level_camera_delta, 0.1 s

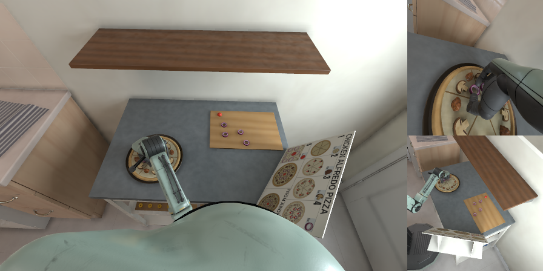R -273 756 414, 0 100 0, -68 0 73, 12, tips 22 34 129, 23 77 131, 8 53 80, -13 50 71. Base. Head 26 54. Camera 772, 0 81 59, 100 0 0

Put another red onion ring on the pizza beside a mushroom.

R501503500500500500501t500499500i500501500m500500500r500500500 B500500500
